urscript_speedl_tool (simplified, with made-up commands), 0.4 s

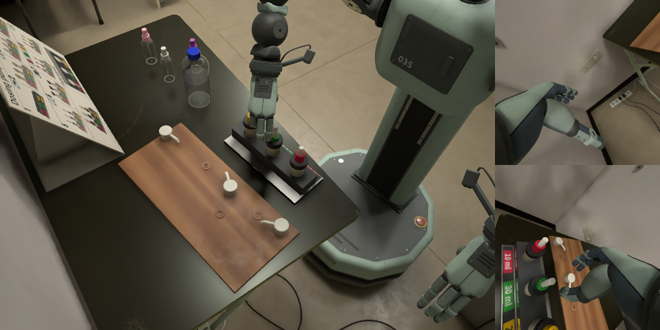R 50 668 550, 2 100 0, -16 0 -99, 43, tips 13 11 104, 20 67 105, 6 68 105, -9 34 55. L 311 611 194, 0 100 0, 73 0 69, 81, tips 13 10 103, 18 -89 104, 3 -89 105, -11 -90 102. Base. Camera 827, 1 83 56, 100 -1 0

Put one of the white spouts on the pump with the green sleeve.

right: speedl(in_tool([-0.114, 0.144, 0.083, 0.01, -0.02, 0.50]), a=5)
right: rq_move(117)
right: set_thumb([0.000, 0.000, 0.000])
right: set_index([0.000, 0.000, 0.000])
right: set_middle([0.000, 0.000, 0.000])
right: set_ring([0.000, 0.000, 0.000])
left: speedl(in_tool([-0.001, -0.001, 0.001, 0.00, 0.00, 0.00]), a=5)
left: rq_move(0)
left: set_thumb([0.000, 0.000, 0.000])
left: set_index([0.000, 0.000, 0.000])
left: set_middle([0.000, 0.000, 0.000])
left: set_ring([0.000, 0.000, 0.000])
set_base([0.000, 0.000, 0.000])
